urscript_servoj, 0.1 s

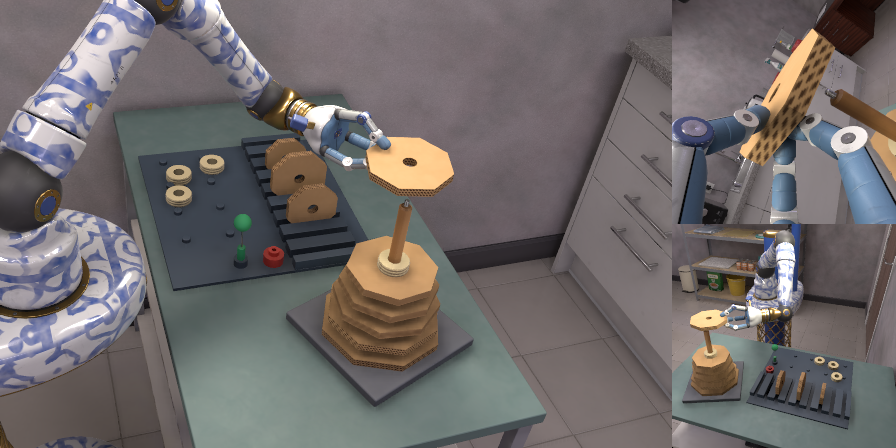R joints -37 47 -16 100 -87 81 -35, 617 -10 354, 49 -87 4, 2 -3 -100, 8, tips 0 -20 147, 4 5 145, -8 5 144. Torso joints 580. Base. Camera 43 -947 1091, 37 68 -63, 91 -39 11
servoj([-0.6531, 0.8160, -0.2748, 1.7373, -1.5221, 1.4061, -0.6046])
rq_move(240)
set_thumb([0.000, -0.020, 0.147])
set_index([0.004, 0.005, 0.145])
set_middle([-0.008, 0.005, 0.144])
set_torso([0.580])
set_base([0.000, 0.000, 0.0000])

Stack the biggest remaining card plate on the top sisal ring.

servoj([-0.6487, 0.8143, -0.2747, 1.7490, -1.5246, 1.3985, -0.6010])
rq_move(255)
set_thumb([0.000, -0.001, 0.137])
set_index([-0.007, -0.012, 0.134])
set_middle([0.000, -0.005, 0.138])
set_base([0.000, 0.000, -0.0001])
